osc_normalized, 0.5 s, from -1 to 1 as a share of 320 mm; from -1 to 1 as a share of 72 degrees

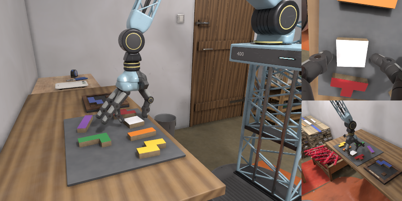R 683 -109 47, 2 0 -100, 100 3 2, 75, tips 0 -50 176, 30 125 157, 0 48 178, -30 125 157. Camera 989 606 357, -45 -84 -31, -88 48 -2

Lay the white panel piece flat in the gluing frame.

[0.002, -0.001, -0.034, 0.000, 0.000, 0.000, 0.41, 0.000, 0.022, 0.000, 0.000, -0.003, 0.003, 0.000, -0.027, 0.000, 0.000, -0.004, 0.003]
